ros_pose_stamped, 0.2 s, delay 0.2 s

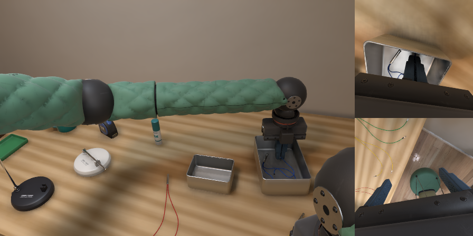R 639 52 217, 0 0 -100, 0 -100 0, 110. L 876 499 18, 0 1 -100, 94 -34 -1, 2. Camera 466 -58 626, 17 81 -56, 96 -27 -11
right_pose: {position: {x: 0.6393, y: 0.0523, z: 0.2175}, orientation: {x: 1.000, y: 0.000, z: -0.001, w: 0.001}}
right_gripper: {position: 0.1100}
left_pose: {position: {x: 0.8764, y: 0.4991, z: 0.0184}, orientation: {x: -0.820, y: -0.573, z: 0.000, w: 0.004}}
left_gripper: {position: 0.0022}

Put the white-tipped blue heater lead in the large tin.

right_pose: {position: {x: 0.6393, y: 0.0523, z: 0.2175}, orientation: {x: 1.000, y: 0.000, z: -0.001, w: 0.000}}
left_pose: {position: {x: 0.8767, y: 0.4993, z: 0.0182}, orientation: {x: -0.820, y: -0.573, z: 0.000, w: 0.004}}
left_gripper: {position: 0.0162}
